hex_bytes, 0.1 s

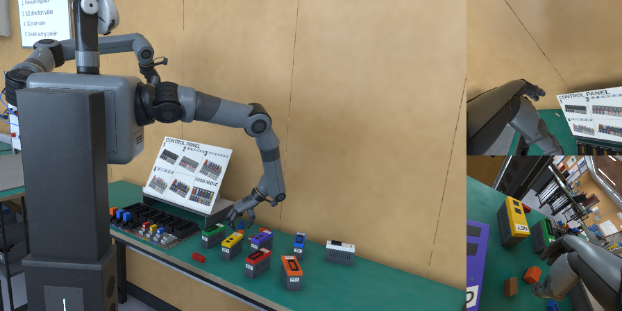R 60 631 1369, -5 98 19, -98 -2 -19, 47, tips 16 15 124, 26 79 125, 6 78 125, -13 40 66. L -343 143 1612, 0 100 0, -4 0 -100, 96, tips 17 13 122, 29 -106 123, 6 -107 125, -18 -107 121. Base. Camera 694, 1 24 97, 100 -4 0

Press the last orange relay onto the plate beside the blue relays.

80280382C80D8187FD95C7FF84B8008057C98018007C97FF800800800800800800800800800000800800800800800800800800800800800800800800800
